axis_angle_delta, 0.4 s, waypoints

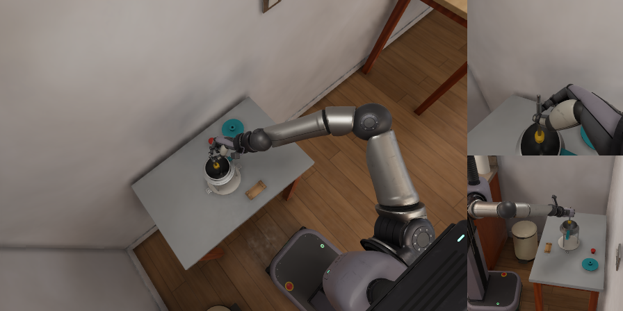R 616 -5 271, 10 73 -67, 99 -14 0, 0, tips 13 30 105, 14 47 106, 6 37 56, -9 35 50. Base. Camera 282 100 1113, 31 -17 -93, -72 -69 -11

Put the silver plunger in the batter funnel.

position: 0.0 0.0 -8.0; rotation: -0.96 0.27 0.02 2.6; thumb: 0.1 0.7 -0.2; index: 0.1 -0.7 -0.2; middle: 0.0 0.0 0.0; ring: 0.0 0.0 0.0
base: 0.0 0.0 0.0
